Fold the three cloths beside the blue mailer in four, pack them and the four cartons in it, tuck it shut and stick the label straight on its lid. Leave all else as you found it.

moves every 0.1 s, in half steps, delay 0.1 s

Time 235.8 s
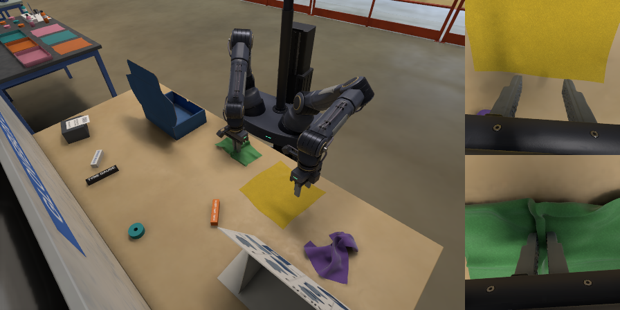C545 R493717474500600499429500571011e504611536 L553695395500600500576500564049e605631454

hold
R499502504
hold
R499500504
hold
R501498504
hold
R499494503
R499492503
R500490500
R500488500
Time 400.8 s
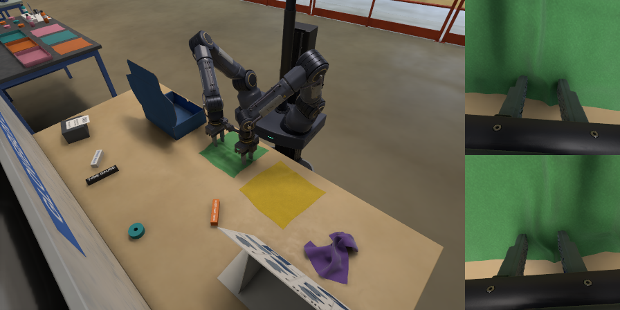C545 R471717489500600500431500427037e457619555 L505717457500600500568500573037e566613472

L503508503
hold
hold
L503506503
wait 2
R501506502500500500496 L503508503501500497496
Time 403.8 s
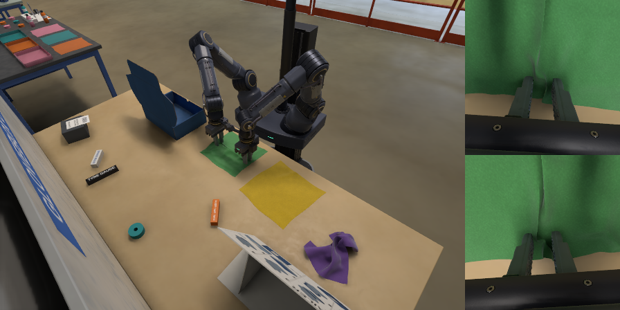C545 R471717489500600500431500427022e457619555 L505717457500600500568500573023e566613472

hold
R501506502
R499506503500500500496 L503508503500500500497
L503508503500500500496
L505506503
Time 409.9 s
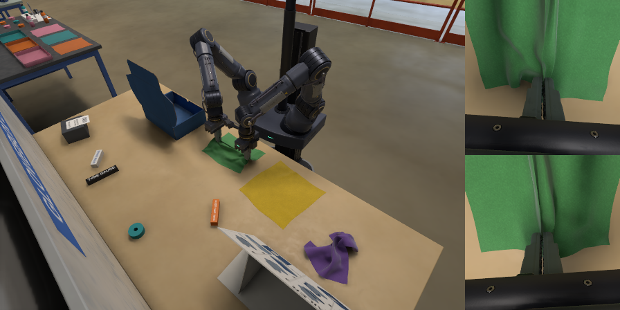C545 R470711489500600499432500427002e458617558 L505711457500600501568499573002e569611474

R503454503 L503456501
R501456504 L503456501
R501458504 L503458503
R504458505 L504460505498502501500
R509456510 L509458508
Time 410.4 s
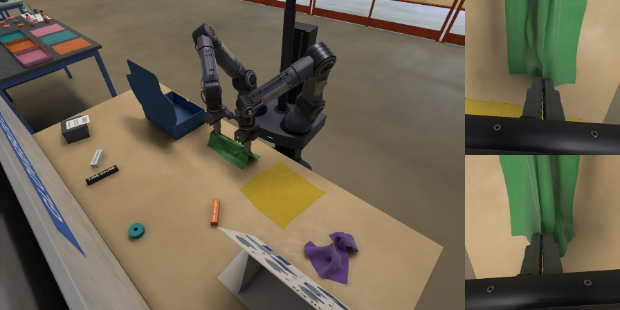C545 R471698489500600499432500427002e462613564 L505698457500600500568500573002e575608478

R513456515500502500500 L512456511500502500500
R517462520 L515460514
R520468523502504499500 L518464517500504500500
R523480524 L521478520
R525488525 L522488522
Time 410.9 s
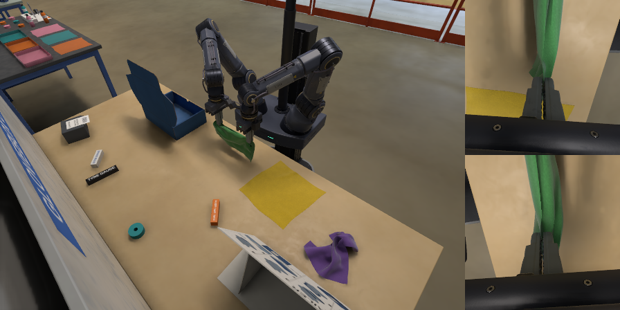C545 R475688494500600500430500429002e466609570 L509688461499600500570500571002e582605482

R528494529 L525492525
R529494531501502502500 L528494529499502498500
R530496532 L530496528
R529498531 L530496528
R525498525 L526496527
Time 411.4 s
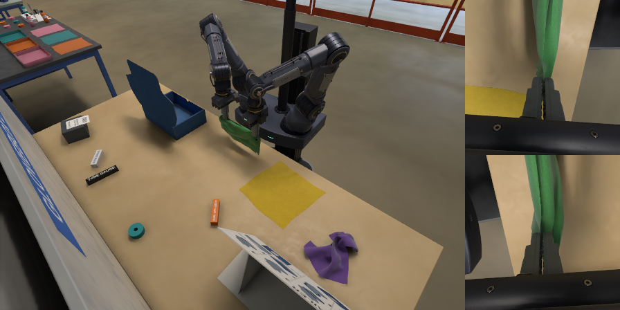C545 R483686502499600500429500429002e470606576 L516687467500600500571500571002e589604487

R522498522 L522498522
R516498516 L515500514
R509500510 L509500510
R504500505
L503498503
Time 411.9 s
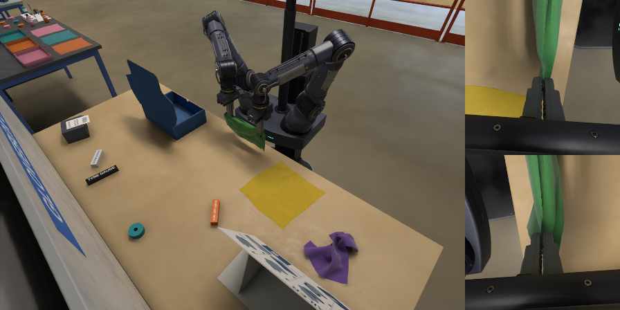C545 R487686506500600500429500429002e472605579 L520686472500600500571500571002e592603489

hold
hold
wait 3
R504498505 L503500503
R507498508 L506500506
R513500513 L513498513
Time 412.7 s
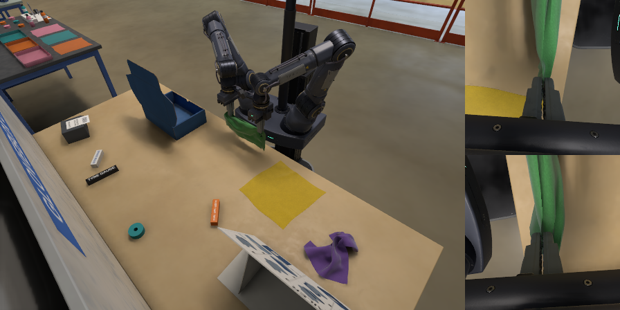C545 R487686506500600500429500429002e472605579 L521686472500600500571500571002e593603489

R518500517 L519498519
R523500524499502498500 L525500524502502499500
R526500529 L528500527
R531502532502500499500 L531502532
R535502535 L535502535
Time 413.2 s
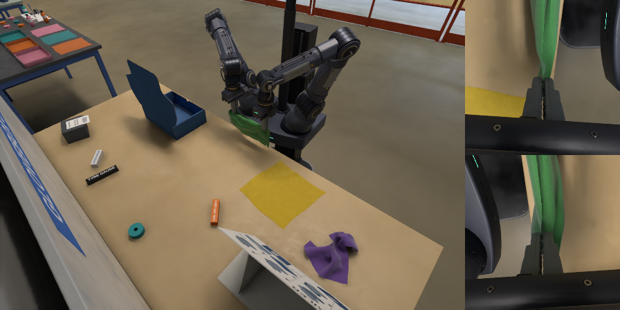C545 R493687512500600500429500430002e474604584 L527687478500600501571499570002e598603492

R537504536501500497500 L537502536501500497500
R537506536 L535504537
R531506532 L531508532502500499500
R526508527502500499500 L528510527504500499500
R519512519503500497500 L519510519
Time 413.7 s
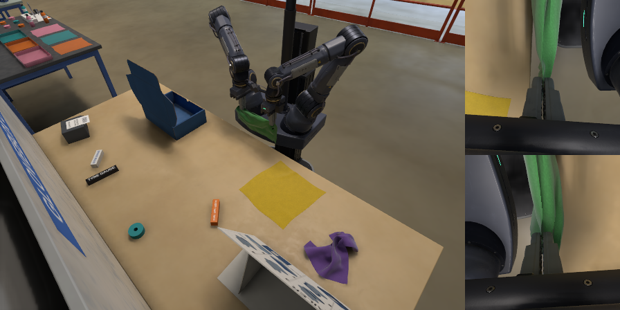C545 R502688520501600501429501430002e479603590 L536688487501600502571498570002e607603498

R513516513503500497500 L513516515501500497500
R509530510503500497500 L509530510503500497500
R507546508503500497500 L506544506505500496500
R504552505504500494500 L504552505505500496500
R501550502504500494500 L503552503504500494500
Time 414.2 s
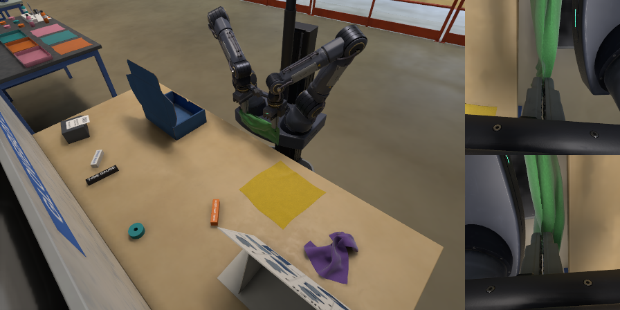C545 R505698523505600505429507430002e476604585 L539698490505600506571493570002e604603497

R496542495508500493500 L497544497506500492500
R488534489511500490500 L487532487510500491500
R478526478513500487500 L475524476513500487500
R469520470512500486500e456526449 L469522470515500487500
R466516467511500488500e455530452 L469518468513500487500
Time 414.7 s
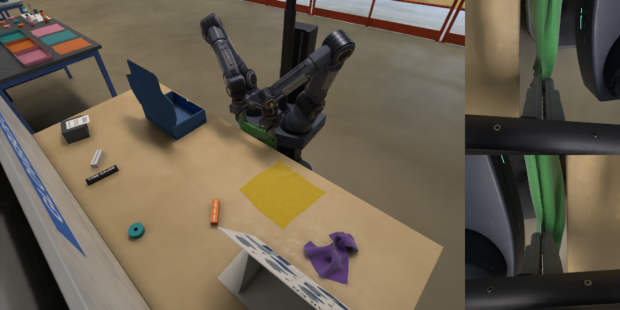C545 R501707519516598515431522431002e467608571 L534708485515598516570478568002e588604485

R467514469511500490500e462530456 L469514468511500488500
R469512470511500490500 L469512470509502489500
R471512469510500491500 L469512470508500491500
R469510470508500491500 L469510470508500491500
R469508468508500491500 L469508468510500491500
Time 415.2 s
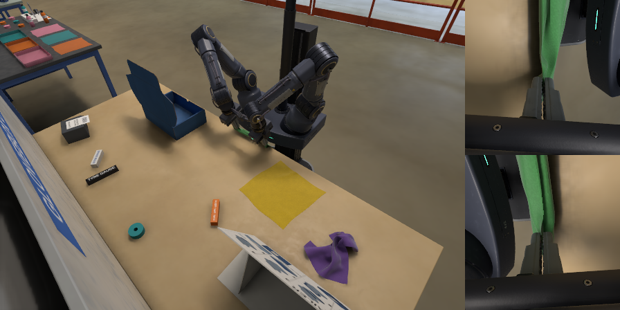C545 R493711511524594524433534434002e459615562 L526711477524594524567466566002e575609476

R469506470510500491500 L469506468510500491500
R469506468510500491500 L469506468508500491500
R467506469508500493500 L469506468506500494500
R467504469505500496500 L469504468505500496500
R469504468503500497500 L469504468505500496500
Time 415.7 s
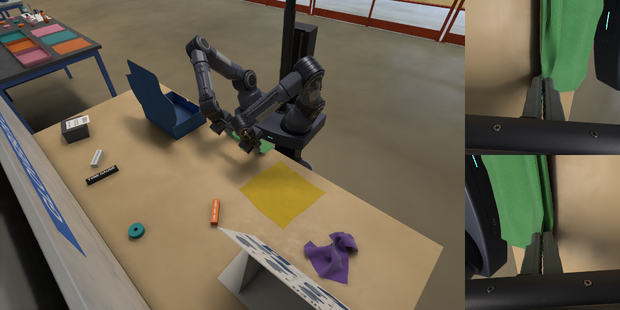C545 R483713502532590531436544437002e453623553 L517713468531590531564456563002e563616468

R469504470503500497500 L469504470503500497500
R472502471503500497500 L470504472503500497500
R475502475503500497500 L475502475503500497500
R478502478 L478502478501500497500
R482500483502500499500 L482500483
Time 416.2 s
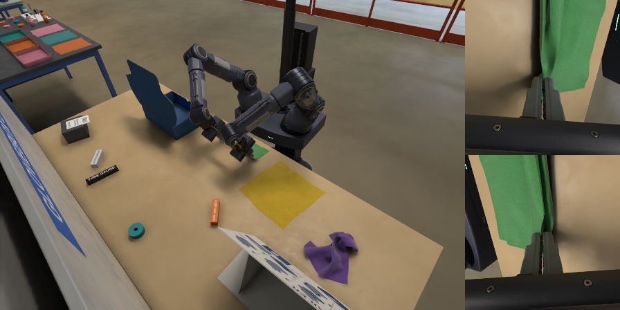C545 R475714493535587534438549438002e450631545 L508714459534587535562451561002e553625463

R485500486 L487500485501500497500
R490500489 L490500489
R494498494 L494500494
R497498497502500499500 L497498497
hold
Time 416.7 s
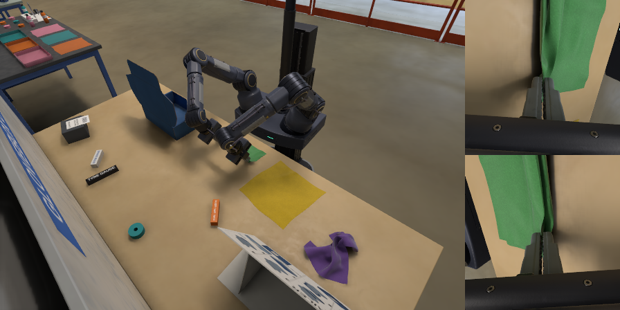C545 R472714490535587535438550439002e449633542 L505714457535587535562450561002e550628462

hold
hold
R501498502498500501510 L501500502500500500510
R500498500496500501507 L500500500499500503507
R499498498495500504500 L499498498496500506500
R497498499494500506513 L499498496494500506518
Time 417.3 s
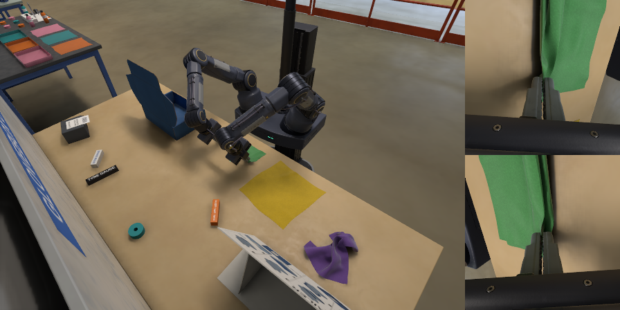C545 R471714490535588534438548438013e450632543 L505714456534587534562451561002e550627462

R497500499492500509500 L497498497492500507500
R496500495490500509515 L494498496490500509515
R494500494489500510500 L494500494489500512500
R494500494487500513506 L494502494487500513510
R494502494487500513500 L494500494487500513500
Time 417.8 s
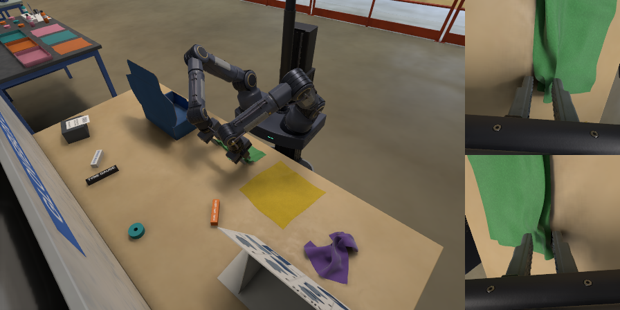C545 R470714489528592527435539435024e451629545 L503714455527592528566461564024e553624463

R491500492487500513500 L493500492487500513500
R490500489487500513500 L489500491487500513500
R487502487487500513500 L486502488487500513500
R482502485487500513500 L484502482487500513500
R481498481487500513505 L483498480487500513505
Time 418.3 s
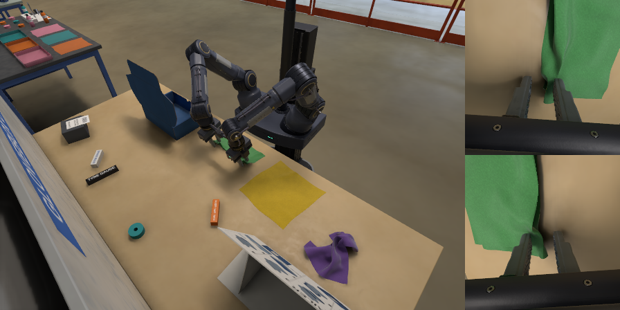C545 R467715486517597516431523431027e453625548 L500715452516597516569477568026e556621466

R484486484489500512500 L484486484489500512500
R488474489489500510512 L488474489489500510512
R492462494490500509500 L494462494490500509500
R499458498492500509508 L499458498492500509520
R506460504494500506500 L506460504494500506500
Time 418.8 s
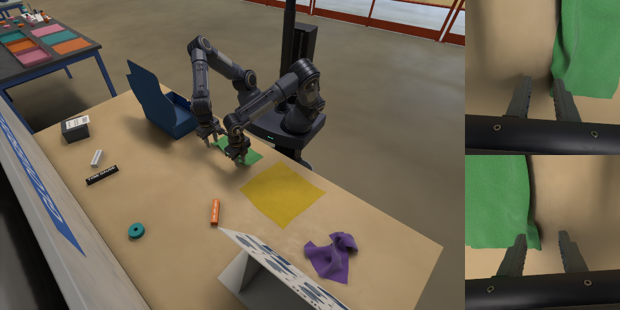C545 R463710482507600506429509430039e456622551 L497710448506600506571491570026e560618468

R513464513495500504507 L513464513495500504521
R519470519497500503500 L517470520497500503500
R523474524497500503505 L522474522497500503505
R522480522497500503500 L522480522497500503500
R519484521497500503500 L519484521
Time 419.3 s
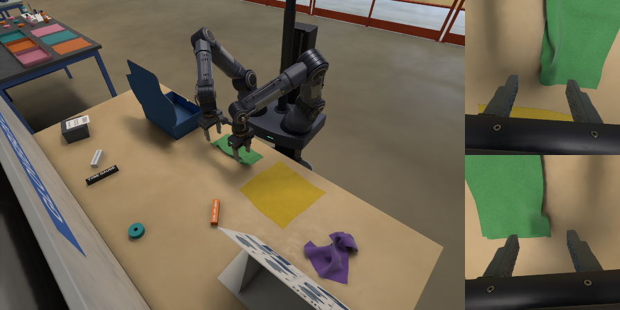C545 R467701485502600501429502430059e460616558 L500701451502600502571498570059e567612473

R515490514 L516490516499500503500
R509494510 L509494510
L506496504
R501498504
hold
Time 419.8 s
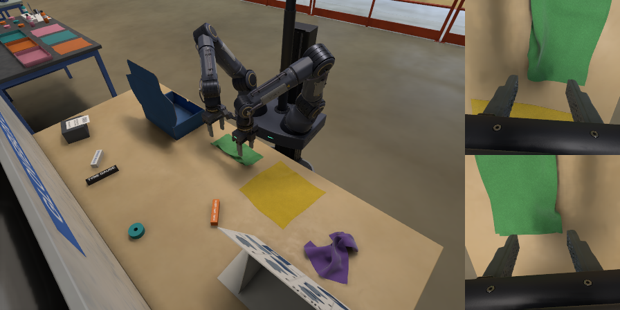C545 R470699488501600499429500430059e462613562 L503699454500600500571500570059e572609476

hold
R503500501500502500503 L503498501
R503500501500506500500 L504498501
R504498501500512500500 L510496497
R504498501501516502506 L513496496
R506498500501522502500 L517494494
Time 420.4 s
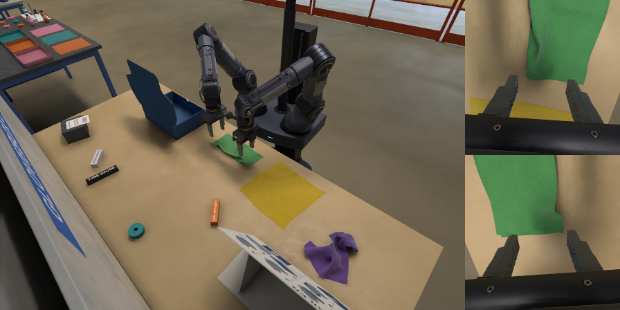C545 R470699488501600500426500433059e462613562 L504699454500600501571500570059e573609476

R508500499500526500503 L520494491
R510500499500532500500 L524494490
R512500498500534500504 L526492489500500500497
R513498496498536501500 L530490488500500500497
R513500496498536501503 L530492488
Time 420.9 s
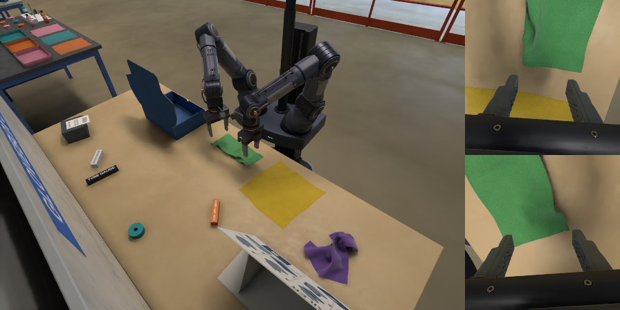C545 R473699488500600500409500458072e465612560 L511697451500600501571500570059e579608477

R515500495500538500500 L528492489
R515500495502538499503 L528492489
R517500494500538500500e504500486 L528492489
R517502494501538502504e504500488 L528492489
R518502492501536502500 L528492489497500499500
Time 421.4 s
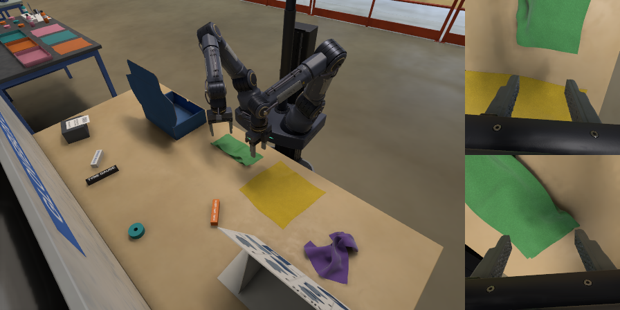C545 R476699486500600500401500489078e467611558 L517695448500600501571500570056e583607479

R518500492500536500503 L528492489497500499497
R522502491500536500500 L529492491
R527504485498538501503 L529492491
R532506481498538501500 L528490489
R534506481500538500503 L528490489
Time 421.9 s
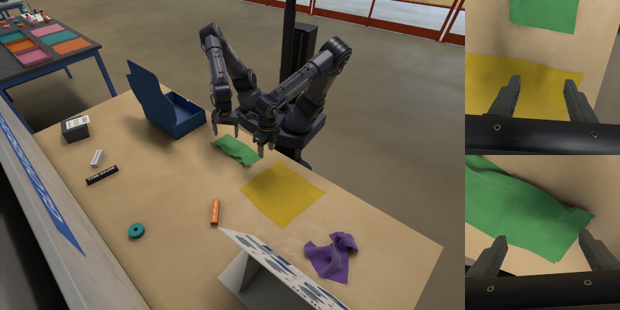C545 R482700483499600500403499525088e470611554 L525694444500600500571500570053e588606481

R534510481500536500500 L528492489
R530512484498536501503 L528494489500500500497
R525514487498536501500 L528492489
R520516489499536498500 L527490491
R513520494499530498500 L525492492
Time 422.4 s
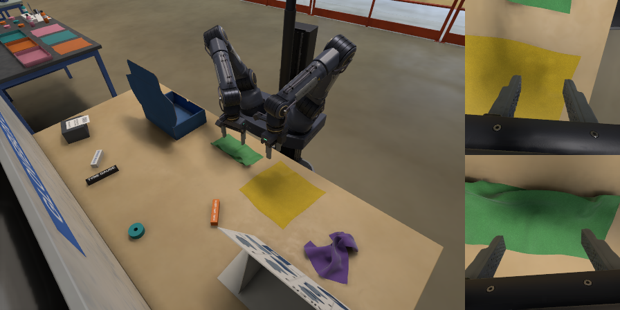C545 R490704477499600500418499557094e476611547 L533692441500600500571500570050e592605483

R506524498500522500500 L520494491
R503532501 L517494494
R501540502 L513494496
R500532500498500501500 L510496499
R501522502 L506498500
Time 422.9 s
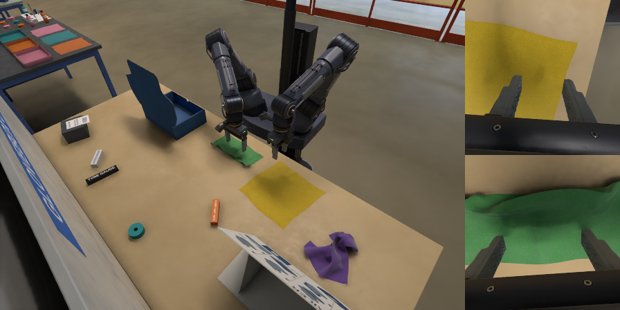C545 R492712476500600501429499570094e477613542 L538690438500600500571500570050e595605485

L503498501
hold
hold
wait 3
L499498504
hold
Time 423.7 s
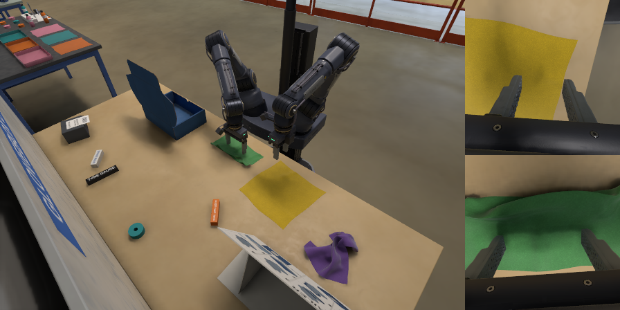C545 R492715476499600500429500570094e477614541 L539690438500600500571500570050e595605485

hold
hold
R499502503
R499506503
R499508503501500497500
R499506503
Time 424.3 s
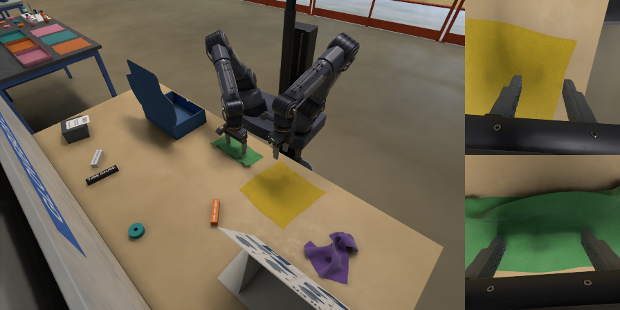C545 R492716476500600500429500570094e477614540 L539690438500600500571500570050e595605485

R499506503
R501506502
R501506502
R501506502
R501498502
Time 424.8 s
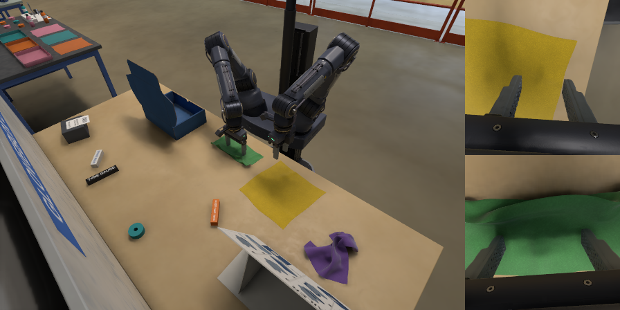C545 R492717476501600500429500570094e476615539 L539690438500600500571500570050e595605485

hold
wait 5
R501500502
R501504502498500501500
hold
R499506503
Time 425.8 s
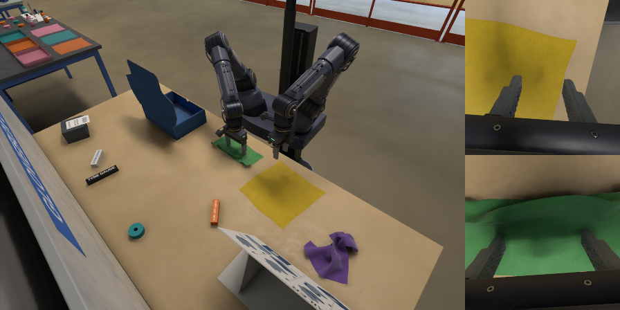C545 R492717476500600500429500570094e476615539 L539690438500600500571500570050e595605485

R499506503500502500500
R499504504500504500500
R497504505502508499500
R496504508502512499500
R495504510500516500500
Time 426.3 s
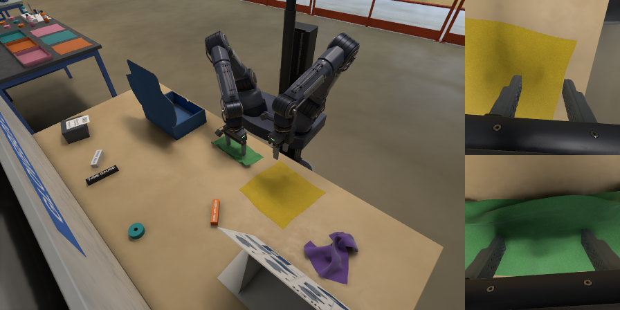C545 R492717476500600500433500574094e477615540 L539690438500600500571500570050e595605485

R493504511500520500500
R492504513500526500500
R490504516500532500500
R491504518500534500500
R491504518500534500500
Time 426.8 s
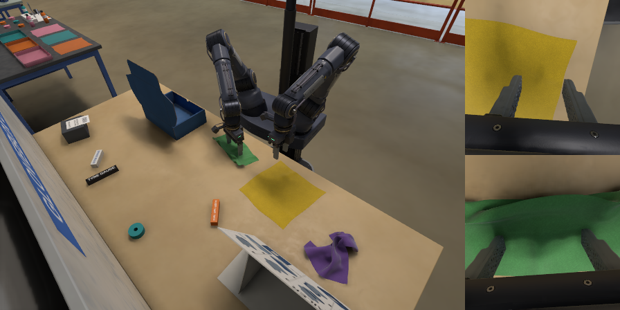C545 R490717479500600500453500588094e478613542 L539690438500600500571500570050e595605485

R492504520500532500500
R492504520500534500500
R490504522500534500500
R490504522500534500500
R490504522500534500500
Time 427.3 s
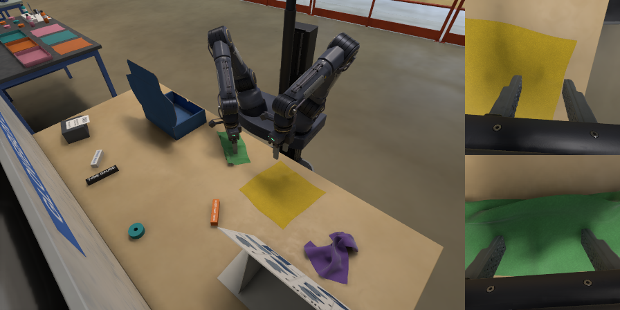C545 R487717484500600500482500598094e480610545 L539690438500600500571500570050e595605485

R492504521500534500500
R490504522500536500500
R491504524500534500500
R491504524500534500500
R492504526500534500500
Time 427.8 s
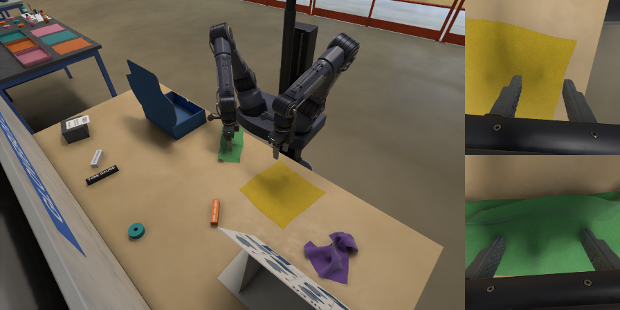C545 R485717488500600500510500599094e481608548 L539690438500600500571500570050e595605485

R492504526500534500500
R492504528500534500500
R490504528500534500500
R491504530500536500500
R493504530501534502500
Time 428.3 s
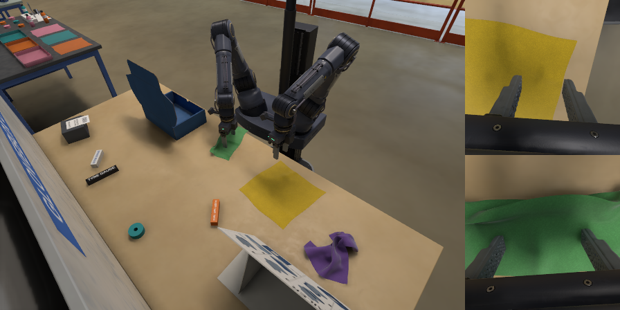C545 R483717494500600500541500591094e483606552 L539690438500600500571500570050e595605485

R493504532501534502500
R493504530500530500500
R494504527500526500500
R495504525500524500500
R496504520500520500500
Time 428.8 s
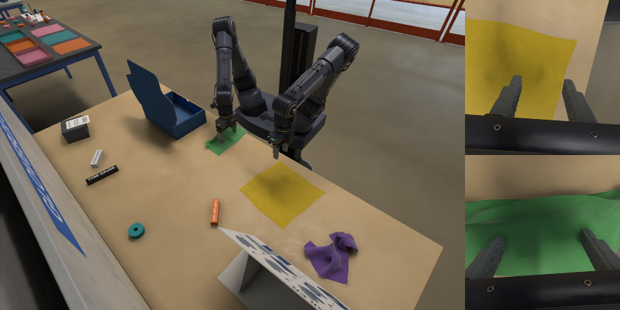C545 R481717502500600500566500575094e485604558 L539690438500600500571500570050e595605485

R496504514500512500500
R497504511500508500500
R499504509
hold
hold
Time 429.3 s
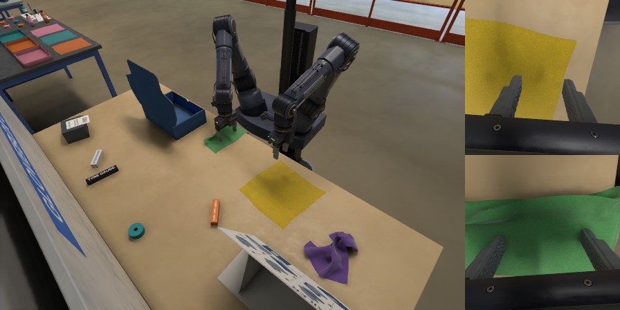C545 R481717503500600499571500570094e485603559 L539690438500600500571500570050e595605485

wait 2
R499504504503500501500
R499502504
R499502503
R496504501
R495504497
R494502496
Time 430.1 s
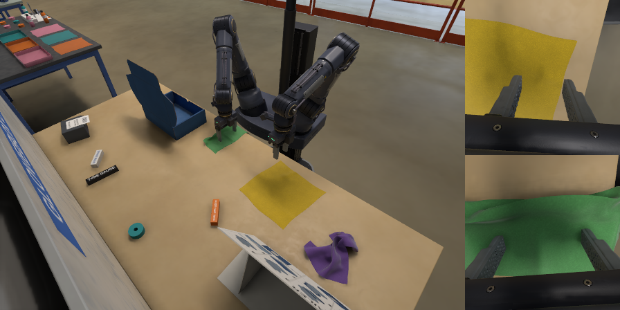C545 R480717503500600500571500570094e485604559 L539690438500600500571500570050e595605485

R495502497
R495504497
R496504499
hold
hold
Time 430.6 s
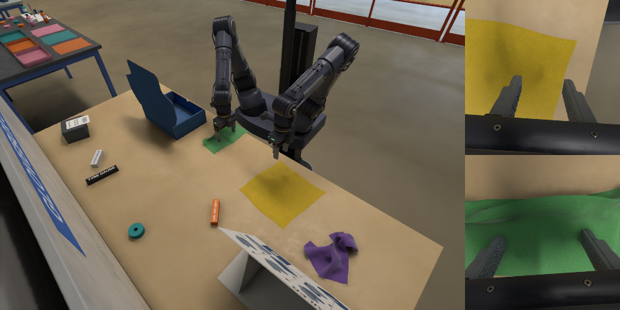C545 R479717502500600500571500570094e485604558 L538690438500600500571500570050e595605485

hold
hold
R501502502
R501500502
R501498502
R501496502
R501494502
R501492502
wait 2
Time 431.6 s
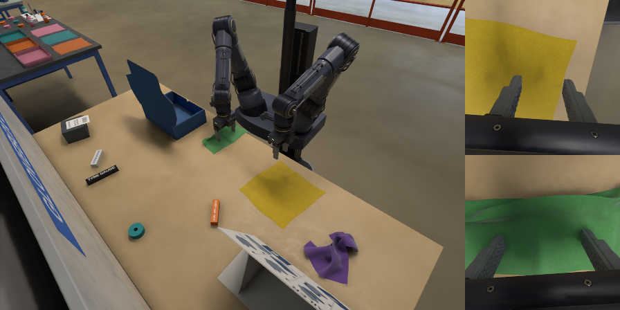C545 R479716502500600501571500570094e485604559 L538690438500600500571500570050e595605485

hold
R501480502
R500462500498500501492
R497448499490500508500
R492440496482500516480
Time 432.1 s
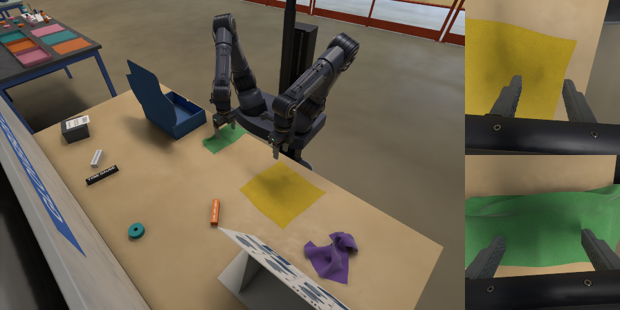C545 R479709502497600497571504570094e486602565 L538690438500600500571500570050e595605485

R491438490478500522500
R486442483476500525470
R484450478476500525500
R482460476476500525493
R486472482479500519500
